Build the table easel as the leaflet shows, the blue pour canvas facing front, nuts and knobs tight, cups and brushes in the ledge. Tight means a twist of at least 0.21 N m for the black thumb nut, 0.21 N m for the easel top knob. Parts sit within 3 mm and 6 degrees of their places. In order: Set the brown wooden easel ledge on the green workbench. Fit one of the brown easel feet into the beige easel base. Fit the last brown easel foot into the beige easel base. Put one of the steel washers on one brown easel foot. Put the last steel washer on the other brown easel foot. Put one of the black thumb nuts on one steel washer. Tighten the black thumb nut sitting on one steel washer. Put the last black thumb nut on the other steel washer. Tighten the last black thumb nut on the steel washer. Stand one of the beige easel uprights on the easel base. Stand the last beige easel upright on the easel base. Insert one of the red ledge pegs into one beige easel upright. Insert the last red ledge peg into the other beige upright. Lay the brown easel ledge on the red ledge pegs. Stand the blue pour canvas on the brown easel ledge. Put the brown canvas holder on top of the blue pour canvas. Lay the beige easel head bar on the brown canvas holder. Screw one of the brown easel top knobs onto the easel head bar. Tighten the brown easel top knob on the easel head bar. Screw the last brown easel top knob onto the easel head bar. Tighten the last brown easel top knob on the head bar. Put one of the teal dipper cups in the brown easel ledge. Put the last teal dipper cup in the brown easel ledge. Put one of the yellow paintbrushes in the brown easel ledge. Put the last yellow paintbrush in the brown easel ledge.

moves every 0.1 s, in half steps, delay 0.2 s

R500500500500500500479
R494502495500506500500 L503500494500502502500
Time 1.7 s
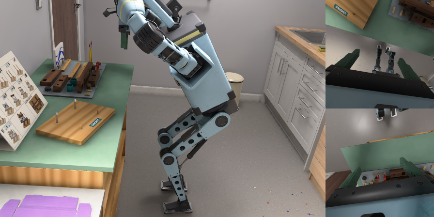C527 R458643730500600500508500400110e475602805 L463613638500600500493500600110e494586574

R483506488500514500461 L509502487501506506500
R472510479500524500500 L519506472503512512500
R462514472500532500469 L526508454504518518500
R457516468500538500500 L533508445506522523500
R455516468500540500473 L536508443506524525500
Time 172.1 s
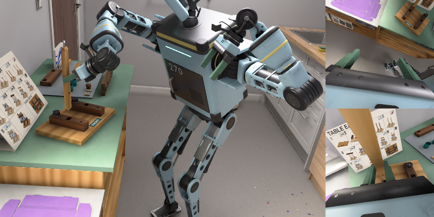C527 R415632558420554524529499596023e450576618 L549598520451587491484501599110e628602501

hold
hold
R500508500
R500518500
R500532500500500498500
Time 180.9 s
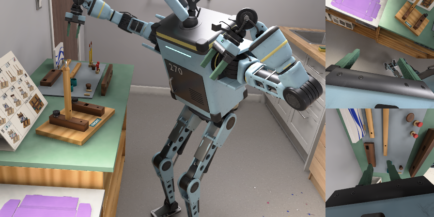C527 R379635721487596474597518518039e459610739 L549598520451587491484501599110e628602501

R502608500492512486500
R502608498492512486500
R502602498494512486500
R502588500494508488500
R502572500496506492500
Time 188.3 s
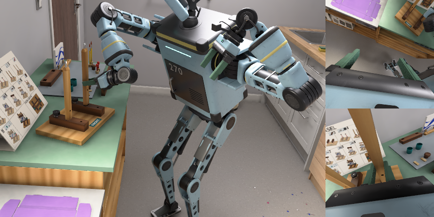C527 R426649593410535527529500596023e441579627 L549598520451587491484501599110e627602501

R500508500
R500510498
R500514500
R500518500
R500518500
R500520500
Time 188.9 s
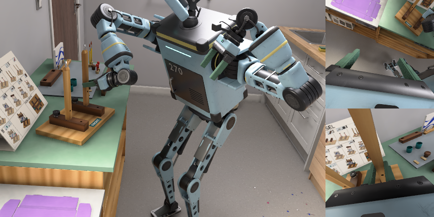C527 R426651593411535528530500595023e441581626 L549598520451587491484501599110e627602501

R500520500
R500520500
R500518500
R500516500
R500512500
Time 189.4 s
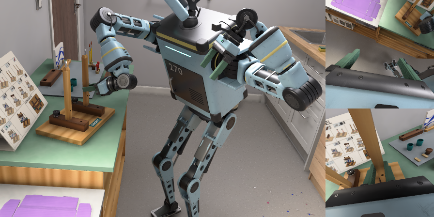C527 R426656593411535528530500595023e441585625 L549598520451587491484501599110e627602501

hold
hold
hold
R500506500500500498513
hold
hold
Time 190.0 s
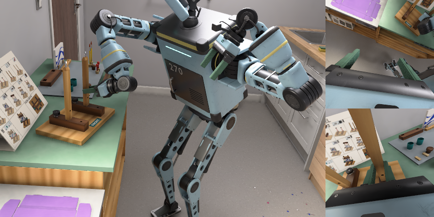C527 R426658593410534528530500595023e441586624 L549598520451587491484501599110e627602501

hold
hold
hold
hold
R510496498
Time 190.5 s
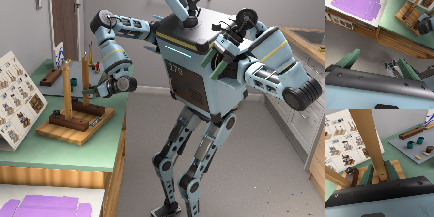C527 R426659593411535528530500595036e441587624 L549598520451587491484501599110e627602501

R522492494
R536486489e518492480
R546482491e527478471
R558480507502500492500e530458481
R569480527504500482497e532440491
R575480546503502476500e534426501
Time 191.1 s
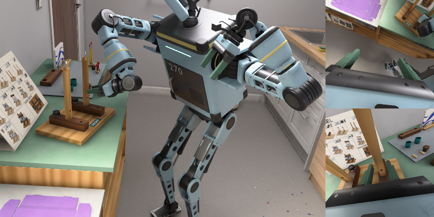C527 R433656592411535528530500595036e444584620 L549598520451587491484501599110e627602501

R575480560505502470500e524430517
R550482573505500466500e493442552
R514490586503500464500
R474498589503500466500
R448504585503498468500
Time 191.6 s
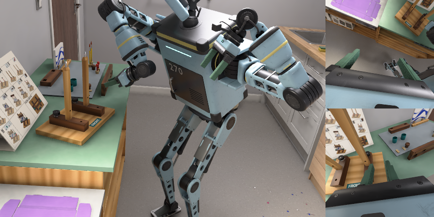C527 R450651605420553529528489595033e450568624 L549598520451587491484501599110e627602501

R436504581501498470500
R436504579501496472500e463500663
R438506579501496474500e477510665
R438504579501496474500e493520662
R440504575501496474500e501542660
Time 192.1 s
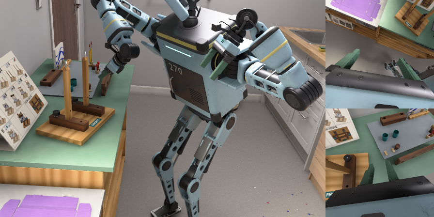C527 R437651627438572530521479595033e435565662 L549598520451587491484501599110e628602501

R441504571501496474500e505576654
R442506573501496474500e513604644
R438504577501496474500e527606629
R442504583501496474500e536602607 Le504498502
R450504587503496472500e538596587
